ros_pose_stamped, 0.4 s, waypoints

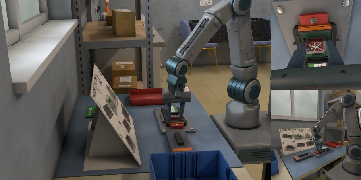R 380 82 870, -1 -17 -98, 100 -2 -1, 39. Base. Camera 646 1450 1432, -7 -95 -31, -100 8 -3
pose: {position: {x: 0.3800, y: 0.0817, z: 0.8698}, orientation: {x: 0.712, y: 0.697, z: -0.064, w: 0.059}}
gripper: {position: 0.0388}
base: {forward: 0.0000, left: 0.0000, turn_left: 0.000}

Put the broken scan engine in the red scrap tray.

pose: {position: {x: 0.3809, y: 0.0753, z: 0.8912}, orientation: {x: 0.709, y: 0.700, z: -0.060, w: 0.063}}
gripper: {position: 0.0290}
base: {forward: -0.0001, left: 0.0000, turn_left: 0.000}
